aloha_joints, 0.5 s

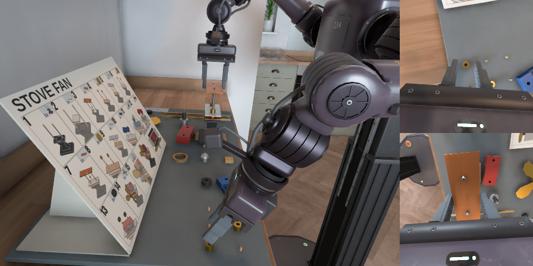R joints 127 11 -114 97 -69 34 -95, 458 -7 197, 0 0 -100, 100 -1 0, 49. L joints 116 97 -123 106 -58 -2 -97, 466 460 64, 44 -12 -89, -26 -96 0, 30. Torso joints 776. Base. Camera 499 789 381, 0 -91 -40, -100 -2 5
[2.030, 1.698, -2.140, 1.858, -1.006, -0.035, -1.696, 0.28, 2.223, 0.194, -1.995, 1.692, -1.204, 0.596, -1.660, 0.45, 0.776, 0.000, 0.000, 0.000]

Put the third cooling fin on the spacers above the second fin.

[1.998, 1.685, -2.166, 1.845, -0.947, -0.037, -1.702, 0.28, 2.147, 0.190, -2.022, 1.711, -1.156, 0.511, -1.633, 0.36, 0.776, 0.000, 0.000, 0.000]
